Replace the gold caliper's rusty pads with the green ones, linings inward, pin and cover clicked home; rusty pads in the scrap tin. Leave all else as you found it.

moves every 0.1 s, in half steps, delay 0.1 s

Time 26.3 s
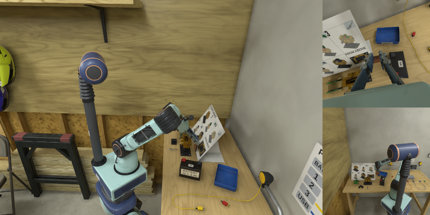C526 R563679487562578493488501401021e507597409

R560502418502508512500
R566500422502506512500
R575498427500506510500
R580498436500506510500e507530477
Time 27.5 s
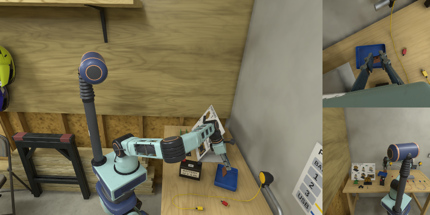C526 R602698454544589490477500403021e515619395

R498522501
hold
R498500501
hold
hold
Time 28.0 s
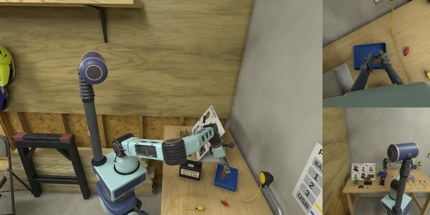C526 R601701454544589489477500403021e516621395

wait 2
R500516503
R499536506
R496554508
R495560509e517530502
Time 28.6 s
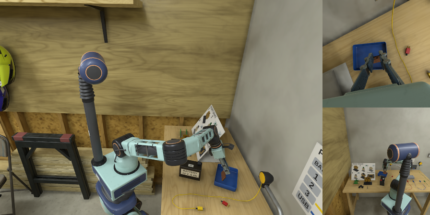C526 R601705455544589489477500403021e517622395

R498550507e514532499
R498536501e507522497
R498514501e503508500
R497506500
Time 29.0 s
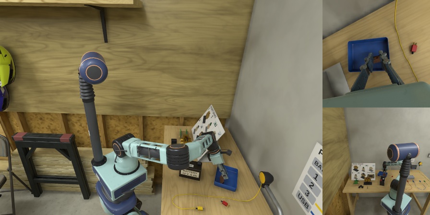C526 R601715456545589490477500403021e520628395

hold
hold
R499506498500500500519
hold
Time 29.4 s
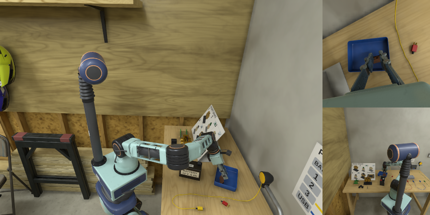C526 R601715456545589490477500403023e520628395

R500504500
hold
hold
hold
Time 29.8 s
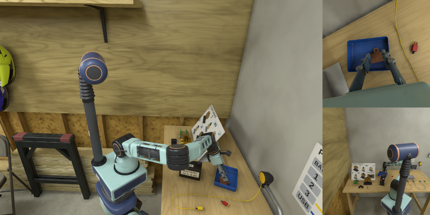C526 R601716456545589490477500403040e520628395

hold
hold
R500482500
R500460500
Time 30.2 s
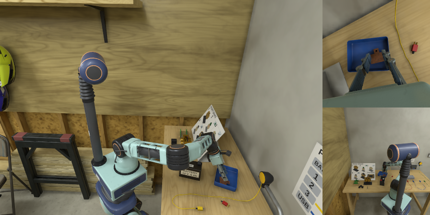C526 R601716456545589490477500403040e520628395

R500430500
R498410501e480458501
R494396505e477456503
R486396508e474452506
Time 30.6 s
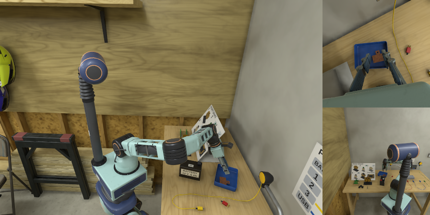C526 R600697456545589490477500403040e515618396

R467406519499498496500e467450503
R445422531499496493500e463450502
R427450543498494491500e464454500
R416476552497494490500e470460504
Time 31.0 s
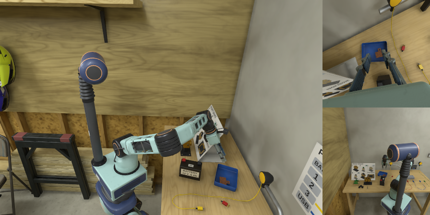C526 R592680461549587490479501402040e509610396

R411496558497494487500e478466510
R412504566497492487504e486468521
R419504572498492488500e502468537
R430504582498494488500e518470555
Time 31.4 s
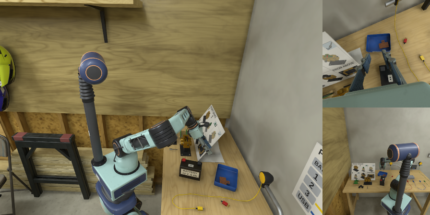C526 R571679476559581492485501401044e504600401

R440506592498494488500e530470573
R449506597500494490500e534474588
R458504601498494491500e537476601
R464504603498494491500e537484606
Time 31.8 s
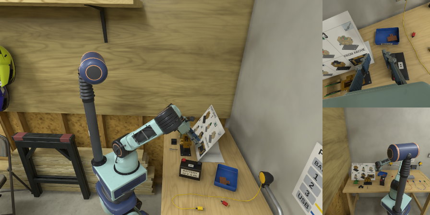C526 R560680496566575493489500401044e511594420

R473504604500494490500e534492609
R475504607500492490500e530498614
R477506606500492490500e526506612
R477512603500494490500e523518612
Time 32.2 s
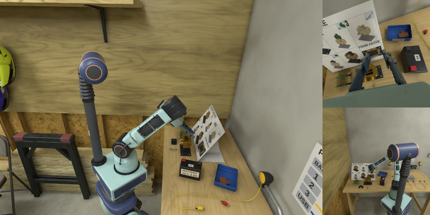C526 R554681519572569495494500400044e518593445

R484532582499496493500e523530596
R488552558501496494500e525538580
R493562533e525538554
R497560512e522536534
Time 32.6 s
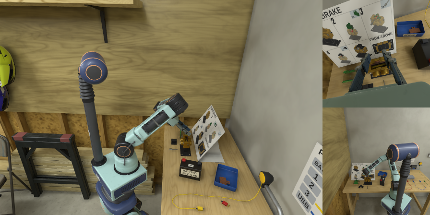C526 R552691532575566496495499400044e524601463

R498550501500498500500e518530519
R499536498
R500520500
R500506500
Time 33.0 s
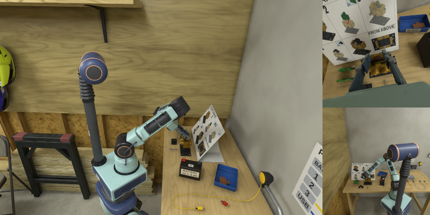C526 R551699533576565497496499400044e526605466

hold
R500500500500500500460
R500500500500500500460
R500500500500500500460
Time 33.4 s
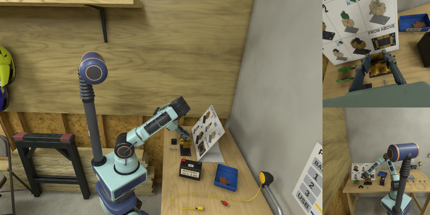C526 R551699533575566497496499400035e526605466

R500500500500500500464
R500500500
hold
hold
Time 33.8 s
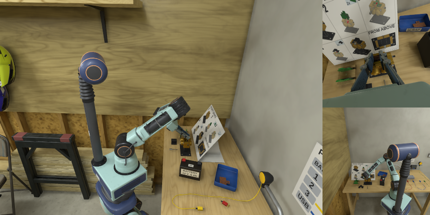C526 R551699532575566497496499400021e526605466

hold
R500482500
R500462500
R500438500
R500424497e474460467
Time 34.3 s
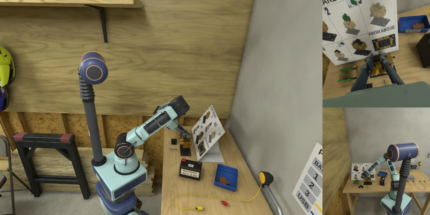C526 R551694532575566497496499400021e523601463

R500420487501502502500e472460456
R505428471e473462444
R514454440501502504500
R520482410501504507500
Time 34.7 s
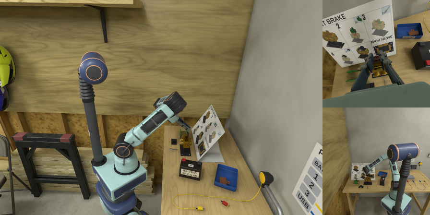C526 R552678528574567497496500400021e517593450

R523500394500506510500e479492394
R523506392500506510500e481502390
R527508393500508510500e478510392
R531508395500508510500e473516396
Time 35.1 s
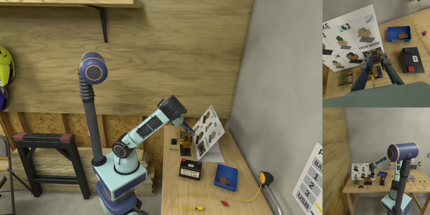C526 R557677506569572495492501400021e512592426

R542506399500508513500e471522400
R554504408501506514500e474526413
R569502419500508513500e486530432
R581502432502508512500
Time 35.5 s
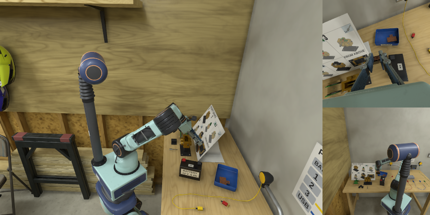C526 R567679485561579493487501401021e507598406

R592500452502508512500
R602498467502508512500
R606500479502508512500e545538515
R604510489503506510500
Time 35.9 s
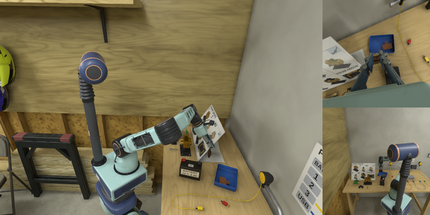C526 R585679476553584491482500402021e511603405

R595532491502506509500
R582556493501504507500
R556580496500502503500
R530588499500502500500e532550505
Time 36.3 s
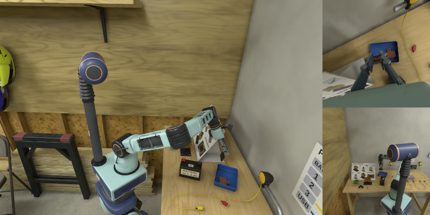C526 R607688473544589489477500403021e524616411

R511574501
R504552502
R498524504
hold
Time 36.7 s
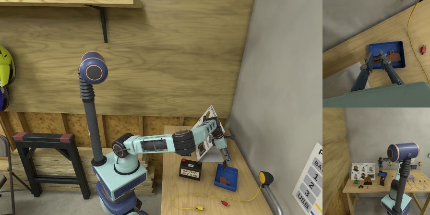C526 R610702473544589489476500403021e527622411

hold
hold
hold
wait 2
R500514497
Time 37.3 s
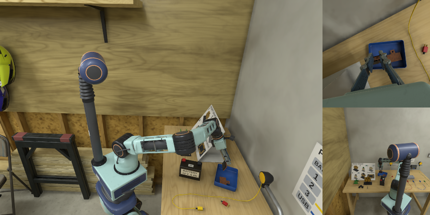C526 R609702473544589489476500403021e528622411

R500532497
R500550497
R500556497
R499546498e509528495
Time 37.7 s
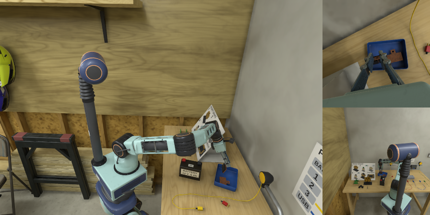C526 R609710473544589489476500403021e529625411

R500530500
R500514500
hold
hold
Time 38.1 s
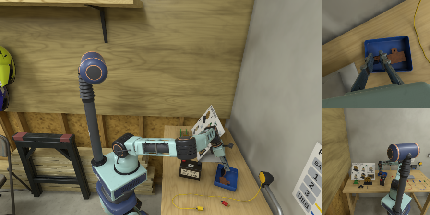C526 R609716473545589489476500403021e530628411

R500502500501500502519
hold
R500502500
hold
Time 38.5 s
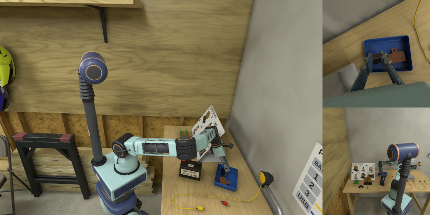C526 R609716473544589489477500403029e530629411

hold
hold
hold
hold
R500484500
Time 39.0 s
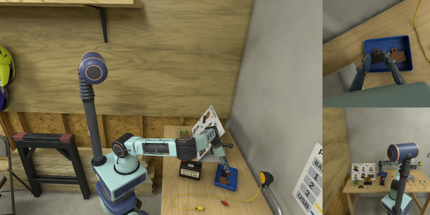C526 R609716473544589490476500403040e530629411

R500462500
R500432500
R497410500e482458499
R487398503e476452499
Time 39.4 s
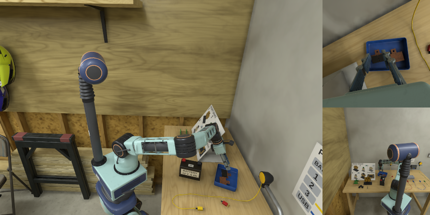C526 R609706473544589490476500403040e527622410

R474402506e472452497
R451416509e465450492
R428432512e462450487
R409458514e459454484
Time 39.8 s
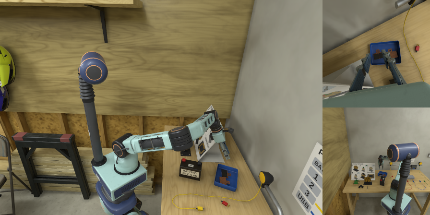C526 R604688474544589490477501403040e522614409

R400480519e460460486
R397494521498496501500e466468489
R398498526495490504500e472474494
R402498540492478506500e485478504
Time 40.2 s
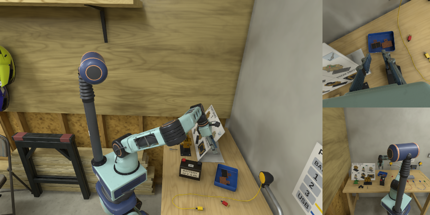C526 R580681478545589490479500402040e512603406

R411500556488464510500e500486516
R424500571482448512500e517496530
R435500585477432516500e532504543
R452500597474420518500e546512558
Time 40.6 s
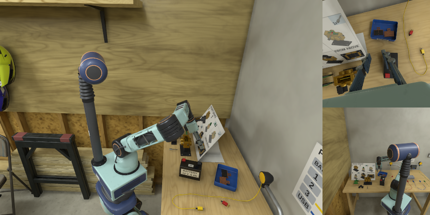C526 R562680490542590494510488401040e514601412

R468500600471414518500e555522569
R479500604471408518500e557530580
R483500606469404519500e554532590
R484500605471404515500e548534595
